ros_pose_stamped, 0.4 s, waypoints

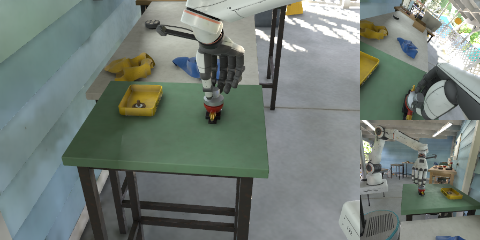R 417 -471 945, 1 0 -100, -50 -87 -1, 22, tips 22 44 176, 30 86 178, 6 88 178, -18 81 172, -39 85 155. Camera 602 472 1458, -8 -84 -54, -99 12 -4
pose: {position: {x: 0.4170, y: -0.4707, z: 0.9451}, orientation: {x: -0.966, y: 0.258, z: -0.003, w: 0.003}}
gripper: {position: 0.0220}
thumb: {thumb_x: 0.0222, thumb_y: 0.0440, thumb_z: 0.1763}
index: {index_x: 0.0302, index_y: 0.0865, index_z: 0.1781}
middle: {middle_x: 0.0055, middle_y: 0.0883, middle_z: 0.1781}
ring: {ring_x: -0.0178, ring_y: 0.0813, ring_z: 0.1724}
little: {little_x: -0.0389, little_y: 0.0847, little_z: 0.1553}

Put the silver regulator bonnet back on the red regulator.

pose: {position: {x: 0.4150, y: -0.4735, z: 0.9431}, orientation: {x: -0.810, y: 0.586, z: 0.004, w: 0.000}}
gripper: {position: 0.0071}
thumb: {thumb_x: 0.0220, thumb_y: 0.0501, thumb_z: 0.1753}
index: {index_x: 0.0302, index_y: 0.0835, index_z: 0.1771}
middle: {middle_x: 0.0055, middle_y: 0.0854, middle_z: 0.1772}
